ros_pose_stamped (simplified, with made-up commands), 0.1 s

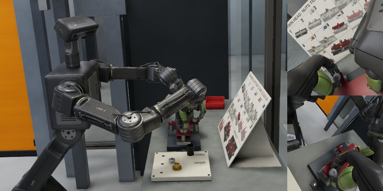R 489 -117 88, 0 1 -100, -39 92 1, 17, tips 16 31 124, 24 63 125, 6 62 125, -10 41 57, -21 41 52. L 537 6 89, 0 0 -100, -100 -5 0, 17, tips 15 -31 123, 24 -63 125, 6 -63 124, -10 -42 57, -21 -41 51. Base. Camera 525 -1689 703, -12 95 -28, 99 10 -7
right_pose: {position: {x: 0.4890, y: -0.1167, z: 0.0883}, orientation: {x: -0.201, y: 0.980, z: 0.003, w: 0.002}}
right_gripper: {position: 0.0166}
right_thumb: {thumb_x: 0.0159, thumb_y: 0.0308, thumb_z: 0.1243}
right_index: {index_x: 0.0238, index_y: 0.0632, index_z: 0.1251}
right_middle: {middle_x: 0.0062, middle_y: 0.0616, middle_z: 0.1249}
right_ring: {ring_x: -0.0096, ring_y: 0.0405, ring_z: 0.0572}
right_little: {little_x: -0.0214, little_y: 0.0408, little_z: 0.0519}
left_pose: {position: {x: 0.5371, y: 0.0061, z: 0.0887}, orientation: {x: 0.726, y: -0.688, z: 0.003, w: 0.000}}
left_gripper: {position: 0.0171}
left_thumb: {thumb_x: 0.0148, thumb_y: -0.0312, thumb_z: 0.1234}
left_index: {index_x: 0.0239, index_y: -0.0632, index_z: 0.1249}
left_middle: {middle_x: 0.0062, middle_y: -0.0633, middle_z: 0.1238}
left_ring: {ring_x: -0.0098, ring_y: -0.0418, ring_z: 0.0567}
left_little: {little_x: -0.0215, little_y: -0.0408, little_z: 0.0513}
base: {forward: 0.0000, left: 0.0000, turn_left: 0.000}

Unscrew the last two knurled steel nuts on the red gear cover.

right_pose: {position: {x: 0.4887, y: -0.1168, z: 0.0879}, orientation: {x: -0.173, y: 0.985, z: 0.000, w: 0.004}}
right_gripper: {position: 0.0187}
right_thumb: {thumb_x: 0.0159, thumb_y: 0.0288, thumb_z: 0.1243}
right_index: {index_x: 0.0238, index_y: 0.0657, index_z: 0.1251}
right_middle: {middle_x: 0.0068, middle_y: 0.0641, middle_z: 0.1249}
right_ring: {ring_x: -0.0098, ring_y: 0.0394, ring_z: 0.0583}
right_little: {little_x: -0.0209, little_y: 0.0404, little_z: 0.0522}
left_pose: {position: {x: 0.5377, y: 0.0065, z: 0.0895}, orientation: {x: 0.709, y: -0.705, z: 0.001, w: -0.002}}
left_gripper: {position: 0.0196}
left_thumb: {thumb_x: 0.0148, thumb_y: -0.0296, thumb_z: 0.1235}
left_index: {index_x: 0.0239, index_y: -0.0658, index_z: 0.1249}
left_middle: {middle_x: 0.0062, middle_y: -0.0658, middle_z: 0.1239}
left_ring: {ring_x: -0.0093, ring_y: -0.0419, ring_z: 0.0566}
left_little: {little_x: -0.0211, little_y: -0.0406, little_z: 0.0515}
base: {forward: -0.0001, left: -0.0001, turn_left: 0.000}
